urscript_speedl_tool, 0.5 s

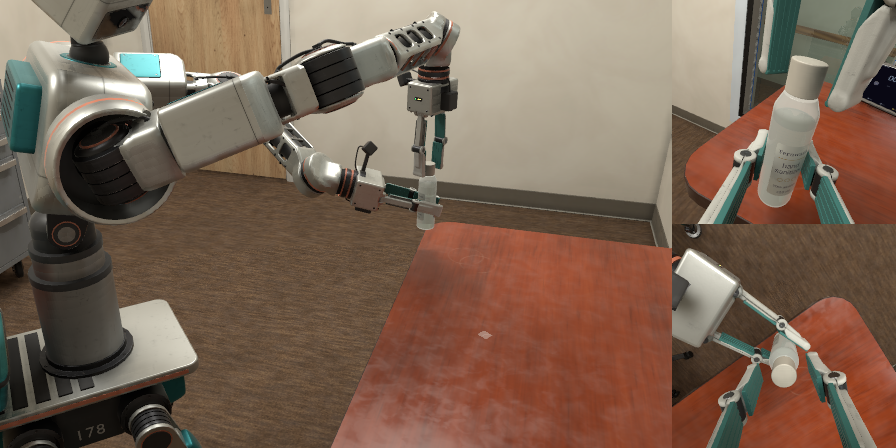R 194 496 1341, 0 100 -1, 67 1 75, 54. L 205 591 1339, 96 27 0, 0 -1 -100, 36. Camera 700, 0 43 90, 100 1 0

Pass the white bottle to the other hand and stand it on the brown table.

speedl(in_tool([0.001, 0.001, 0.058, -0.01, 0.01, -0.34]), a=5) # right
rq_move(159) # right
speedl(in_tool([0.000, 0.000, 0.000, -0.02, 0.00, 0.00]), a=5) # left
rq_move(207) # left
